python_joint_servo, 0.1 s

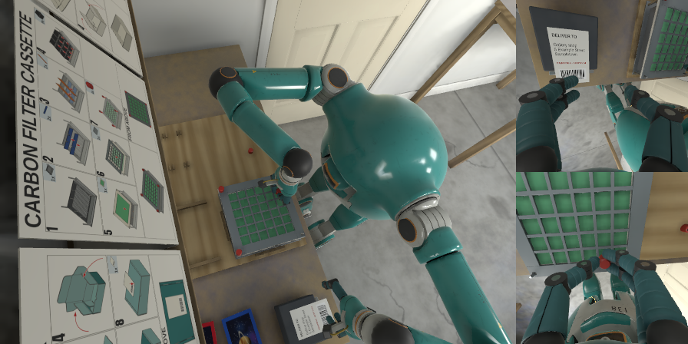R joints 119 45 -68 125 -77 95 26, 334 -29 114, -1 -6 -100, -14 -99 6, 5, tips 0 -11 145, 12 9 147, -12 13 146. L joints 32 99 21 120 -57 94 -53, 370 306 186, 0 -33 -94, -14 -94 33, 67, tips 0 43 145, 12 -41 147, -12 -41 146. Torso joints 376. Base. Camera 630 203 1004, -27 -32 -91, -90 42 11
right.servo_j([2.082, 0.781, -1.188, 2.190, -1.341, 1.665, 0.456])
right.gripper.move(0.005)
right.move_thumb(0.000, -0.011, 0.145)
right.move_index(0.012, 0.009, 0.147)
right.move_middle(-0.012, 0.013, 0.146)
left.servo_j([0.555, 1.723, 0.363, 2.091, -0.999, 1.637, -0.918])
left.gripper.move(0.067)
left.move_thumb(0.000, 0.043, 0.145)
left.move_index(0.012, -0.041, 0.147)
left.move_middle(-0.012, -0.041, 0.146)
torso.move(0.376)
base.move(0.000, 0.000, 0.000)

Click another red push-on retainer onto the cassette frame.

right.servo_j([2.134, 0.603, -1.210, 2.060, -1.354, 1.668, 0.510])
right.gripper.move(0.000)
right.move_thumb(0.000, 0.010, 0.134)
right.move_index(0.012, -0.007, 0.139)
right.move_middle(-0.012, -0.006, 0.137)
left.servo_j([0.554, 1.721, 0.367, 2.091, -0.999, 1.639, -0.917])
left.move_thumb(0.000, 0.042, 0.146)
left.move_middle(-0.012, -0.041, 0.147)
